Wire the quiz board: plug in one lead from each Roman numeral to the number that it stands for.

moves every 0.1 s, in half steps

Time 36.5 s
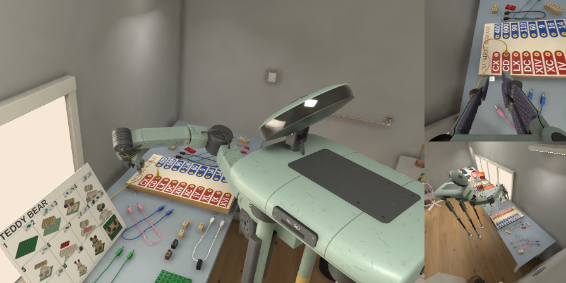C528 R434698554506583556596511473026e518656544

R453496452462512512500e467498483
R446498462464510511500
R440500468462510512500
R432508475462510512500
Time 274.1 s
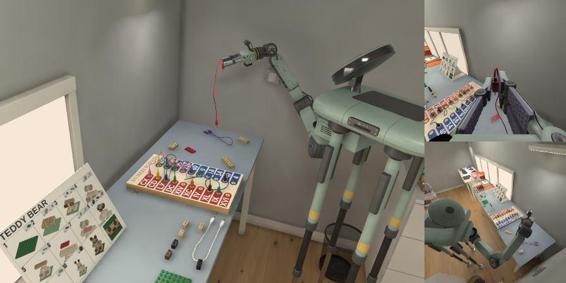C528 R526620686409526468467500594011e640672690

R470570417500494500500
R473584427500490500500
R483594451500486500500
R491606465500480500500
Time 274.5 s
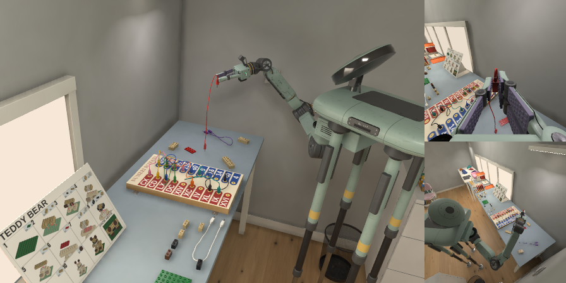C528 R521637670411526462461500592011e640684691

R503604463500476500500
R514598445499474498500
R525582427499474498500
R530570415502472499500
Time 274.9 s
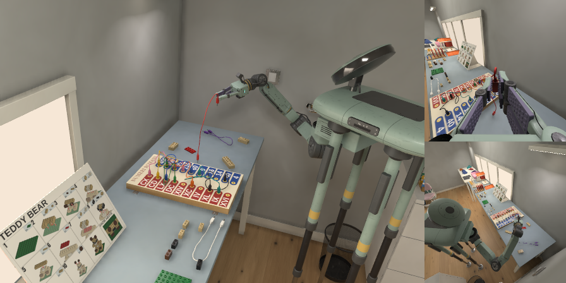C528 R523657660419525447446500584011e641702690

R531560404502472499500
R532554400499472498500
R532550402499472498500
R532550402500472500500
